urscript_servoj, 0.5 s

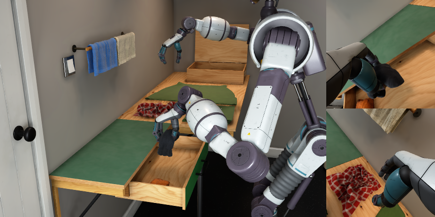R joints 65 76 -33 106 84 -66 -2, 675 -466 1090, -1 0 -100, 91 42 -1, 60, tips 21 17 153, 30 98 154, 6 98 154. L joints 31 43 -33 134 15 -85 48, 529 171 838, 1 1 -100, -100 5 -1, 17, tips 21 -36 153, 30 -74 155, 5 -74 155. Torso joints 487. Base. Camera 105 1658 1491, 27 -91 -31, -96 -28 -2
servoj([1.1430, 1.3310, -0.5809, 1.8416, 1.4729, -1.1594, -0.0320]) # right
rq_move(126) # right
set_thumb([0.021, 0.017, 0.153]) # right
set_index([0.030, 0.098, 0.154]) # right
set_middle([0.006, 0.098, 0.154]) # right
servoj([0.5405, 0.7584, -0.5818, 2.3417, 0.2605, -1.4763, 0.8331]) # left
rq_move(219) # left
set_thumb([0.021, -0.036, 0.153]) # left
set_index([0.030, -0.074, 0.155]) # left
set_middle([0.005, -0.074, 0.155]) # left
set_torso([0.487])
set_base([0.000, 0.000, 0.0000])

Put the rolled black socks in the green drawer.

servoj([1.1428, 1.3301, -0.5820, 1.8413, 1.4712, -1.1602, -0.0318]) # right
set_index([0.029, 0.098, 0.154]) # right
servoj([0.4297, 0.7973, -0.5978, 2.3011, 0.1848, -1.3408, 0.8638]) # left
rq_move(222) # left
set_thumb([0.021, -0.037, 0.153]) # left
set_index([0.030, -0.073, 0.155]) # left
set_middle([0.005, -0.074, 0.154]) # left
set_base([0.000, 0.000, 0.0001])
